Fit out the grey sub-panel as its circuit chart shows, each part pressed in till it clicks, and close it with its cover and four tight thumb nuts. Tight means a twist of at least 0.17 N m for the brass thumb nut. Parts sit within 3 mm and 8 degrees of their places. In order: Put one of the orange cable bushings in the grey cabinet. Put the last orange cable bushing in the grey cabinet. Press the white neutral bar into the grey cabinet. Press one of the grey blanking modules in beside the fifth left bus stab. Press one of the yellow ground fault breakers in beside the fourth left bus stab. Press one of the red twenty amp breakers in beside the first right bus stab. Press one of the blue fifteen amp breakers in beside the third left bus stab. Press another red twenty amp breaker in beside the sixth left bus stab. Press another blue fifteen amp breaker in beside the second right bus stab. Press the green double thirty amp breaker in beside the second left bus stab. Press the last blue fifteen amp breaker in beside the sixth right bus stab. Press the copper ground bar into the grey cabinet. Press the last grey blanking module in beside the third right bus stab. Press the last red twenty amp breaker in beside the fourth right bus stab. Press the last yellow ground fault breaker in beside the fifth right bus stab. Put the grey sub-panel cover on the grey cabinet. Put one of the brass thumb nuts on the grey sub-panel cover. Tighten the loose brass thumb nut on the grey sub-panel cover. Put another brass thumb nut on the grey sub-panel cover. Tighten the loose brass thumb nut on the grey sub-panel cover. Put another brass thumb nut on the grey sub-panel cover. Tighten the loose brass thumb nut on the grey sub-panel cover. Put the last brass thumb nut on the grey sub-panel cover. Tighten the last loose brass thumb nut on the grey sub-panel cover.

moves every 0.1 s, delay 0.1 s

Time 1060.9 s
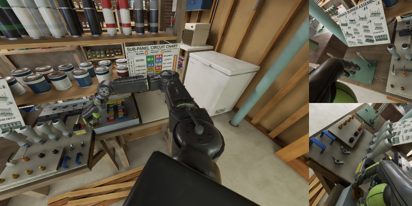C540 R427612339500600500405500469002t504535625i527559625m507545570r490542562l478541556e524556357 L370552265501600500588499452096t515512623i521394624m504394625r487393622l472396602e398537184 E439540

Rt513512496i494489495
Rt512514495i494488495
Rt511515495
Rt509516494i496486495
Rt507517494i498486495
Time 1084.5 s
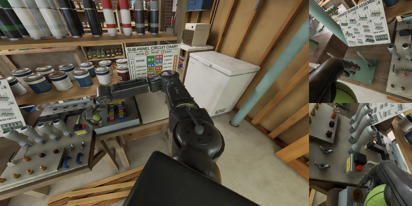C540 R426613339500600500401500510016t515525624i515568625m506544574r490540566l479539560e524556357 L370552265501600500588499452096t515512623i521394624m504394625r487393622l472396602e398537184 E439540

hold
hold
R500500499
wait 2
R502499498
R503499498t500505500i500495500
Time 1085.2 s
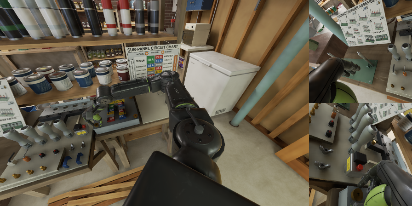C540 R426613340500600500401500510016t515525624i515568625m506544574r490540566l479539560e524556357 L370552265501600500588499452096t515512623i521394624m504394625r487393622l472396602e398537184 E439540

Rt500502500i500497500
Rt501513497i501489497m500500498r500500498l500500498
Rt502523492i503478492m500500497r500500497l501500497
Rt503530488i505471488m500500497r500500497
Rm500500497r500500497l501501497
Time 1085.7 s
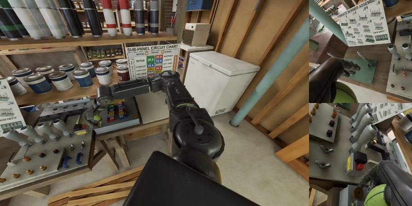C540 R427614339500600500401500510008t515530623i515564624m506544572r490540564l479539558e525556357 L370552265501600500588499452096t515512623i521394624m504394625r487393622l472396602e398537184 E439540

R501498499500501500500t504529488i505472488m500500497r500500497
R501498499500505500500m500500497r500500497l500500498
R501498499500509500500m500500497r500500497l500500498
R500499498500514500500
R500499498500518499500t505528488m500500497r500501497l500501498
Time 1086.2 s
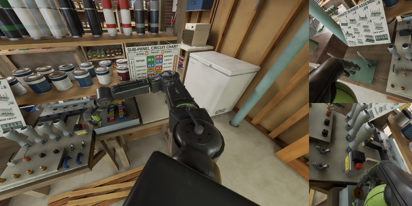C540 R427613339500600500402500520007t514531623i517564625m506544567r490540559l479540554e524557357 L370552265501600500588499452096t515512623i521394624m504394625r487393622l472396602e398537184 E439540

R501499499500520499500
R501499500500520500500t509528488m500500497l500501498
R501499500500517500500m500501498r499501499
R501499500500512500500
R501499500501507499500t513529488m500501499r500501499l500501499
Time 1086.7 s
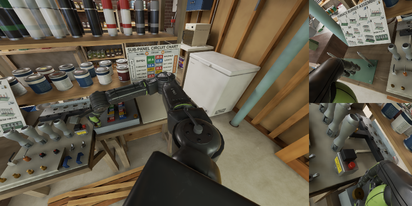C540 R426613339499600499414500551007t509531623i518563625m506544564r490542557l478541551e520558357 L370552265501600500588499452096t515512623i521394624m504394625r487393622l472396602e398537184 E439540

hold
R502499500500501500500
Rt515529488r499501500
hold
Rt512522492i501478491r500501500
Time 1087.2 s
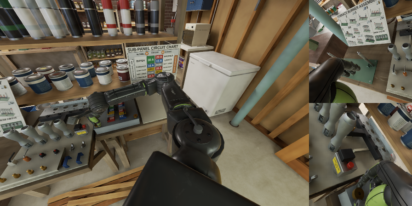C540 R427613339500600500416500554008t510531623i518563625m506545563r490543556l478542551e519558357 L370552265501600500588499452096t515512623i521394624m504394625r487393622l472396602e398537184 E439540

Rt504508498i500492498r501500500
Rt499499500i500501500
Rt499497500i501503500r500499500
Ri500502500
Ri500501500
hold
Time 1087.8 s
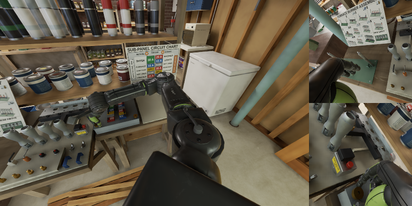C540 R427613339500600500416500554013t509528623i519567625m506545563r490542556l478542551e519558357 L370552265501600500588499452096t515512623i521394624m504394625r487393622l472396602e398537184 E439540

R500499499
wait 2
R501483499t501491500i499508500m500499502r500499502l500499501e498490500
R504465498t503479501i498524500m500499506r500499504l500499503
R517455496500499500500t504476501i497526500l501498506
R532454494i498515500m500500506r500499506l500499504
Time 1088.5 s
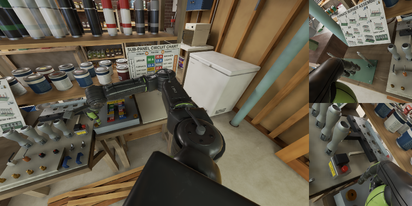C540 R428604339500600500416500555034t511514624i517583626m506544567r490541559l478541553e519554357 L370552265501600500588499452096t515512623i521394624m504394625r487393622l472396602e399537184 E439540

R544456493t502492500m500500506
R551461492t502497500i499499500r500500504l500500502
R552465492500500499500r500500502
R548469492r500500502
R537477493l501500502
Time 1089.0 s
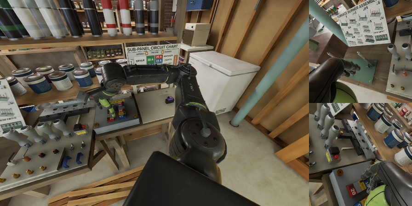C540 R454580336499600500416499555051t515501624i515592626m506544574r490540565l478540558e543548356 L369552265501600500588499452096t515512623i521394624m504394625r487393622l472396602e398537184 E439540

R524485495
R512492497
Rl500499501
hold
hold
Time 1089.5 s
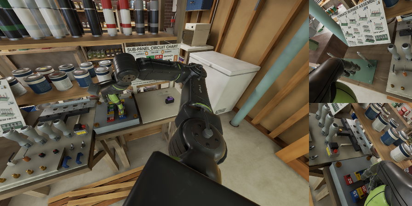C540 R461577335500600499416500555051t515501624i515592625m506544574r490540566l479539560e549548355 L369552265501600500588499452096t515512623i521394624m504394625r487393622l472396602e398537184 E439540

hold
hold
hold
hold
hold
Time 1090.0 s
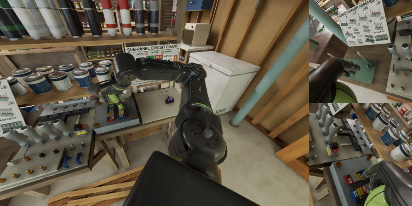C540 R461577335500600499416500554051t515501624i515592625m506544574r490540566l479539560e548548355 L369552265501600500588499452096t515512623i521394624m504394625r487393622l472396602e398537184 E439540

hold
hold
hold
hold
hold
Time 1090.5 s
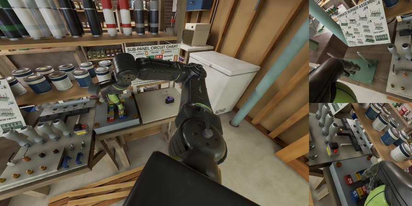C540 R461577335500600499416500554051t515501624i515592625m506544574r490540566l479539560e548548355 L369552265501600500588499452096t515512623i521394624m504394625r487393622l472396602e398537184 E439540

done
